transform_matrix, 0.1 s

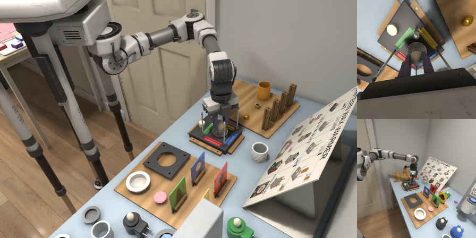R 647 -132 71, 0 -1 -100, 89 47 0, 27. Base. Camera 648 -860 754, -15 73 -66, 99 13 -8
matrix: -0.465 0.885 0.000 0.647 0.885 0.465 -0.007 -0.132 -0.006 -0.004 -1.000 0.071; gripper: 0.027
base: 0.000 0.000 0.000

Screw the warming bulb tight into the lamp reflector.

matrix: -0.466 0.885 -0.002 0.647 0.885 0.466 -0.005 -0.131 -0.003 -0.004 -1.000 0.071; gripper: 0.037
